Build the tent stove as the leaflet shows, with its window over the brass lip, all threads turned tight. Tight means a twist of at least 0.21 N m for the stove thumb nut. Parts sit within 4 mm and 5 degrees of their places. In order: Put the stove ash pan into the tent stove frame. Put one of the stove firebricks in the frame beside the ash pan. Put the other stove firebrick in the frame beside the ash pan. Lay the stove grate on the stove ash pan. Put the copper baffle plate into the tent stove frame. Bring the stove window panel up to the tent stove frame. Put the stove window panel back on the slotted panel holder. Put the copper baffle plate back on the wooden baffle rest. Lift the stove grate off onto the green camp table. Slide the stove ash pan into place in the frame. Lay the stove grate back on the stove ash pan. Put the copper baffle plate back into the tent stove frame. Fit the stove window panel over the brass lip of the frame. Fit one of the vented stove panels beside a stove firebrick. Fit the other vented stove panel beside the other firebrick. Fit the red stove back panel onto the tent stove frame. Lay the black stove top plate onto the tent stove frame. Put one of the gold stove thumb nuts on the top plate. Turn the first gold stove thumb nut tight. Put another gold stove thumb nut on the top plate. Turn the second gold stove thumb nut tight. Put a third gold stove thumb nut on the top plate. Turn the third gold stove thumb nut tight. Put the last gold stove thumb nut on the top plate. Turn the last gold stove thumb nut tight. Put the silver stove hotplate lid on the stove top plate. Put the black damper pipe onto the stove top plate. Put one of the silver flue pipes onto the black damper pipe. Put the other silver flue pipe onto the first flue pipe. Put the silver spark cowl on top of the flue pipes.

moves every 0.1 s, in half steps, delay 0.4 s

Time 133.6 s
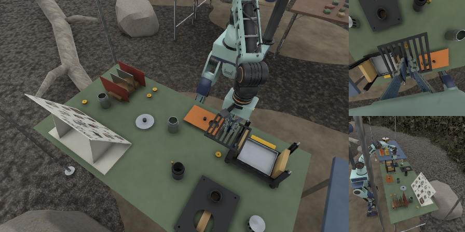C554 R559660349500600500416500554007e555553429

R601520476
R565540484
R529556492
R504550497
R499534502
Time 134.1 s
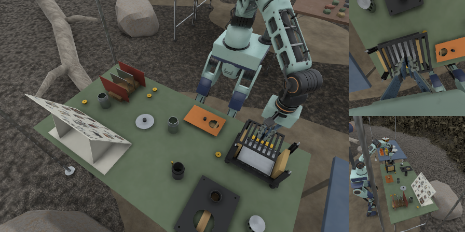C554 R591662341499600501416499555007e569556420

R499514502
hold
hold
hold
hold
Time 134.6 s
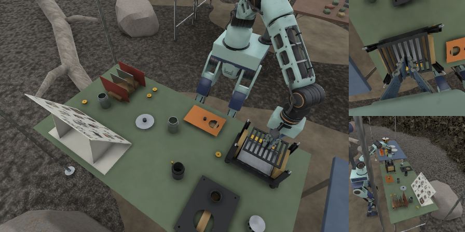C554 R597674340500600500416500554007e573563414

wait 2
R499500502
R500504504
R500512504
R499518502
R500520500
R500520500
R500522500e491516491
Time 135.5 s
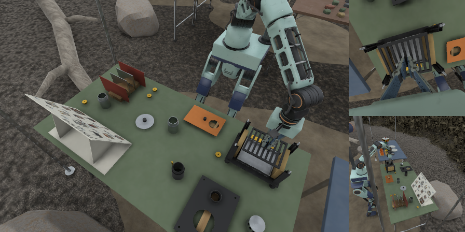C554 R597675340500600500416500554007e573563414

R500526500e489518490
R500536500e496520487
R502548501501500498500e501524485
R500548500
R499540502
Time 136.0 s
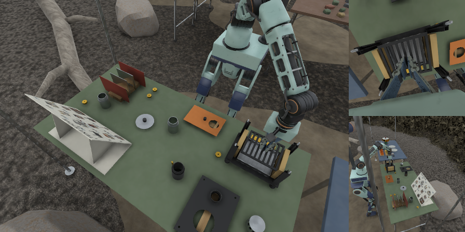C554 R597682340499600500416499554007e573566412

R500526500
R502518501
R500508500
hold
hold
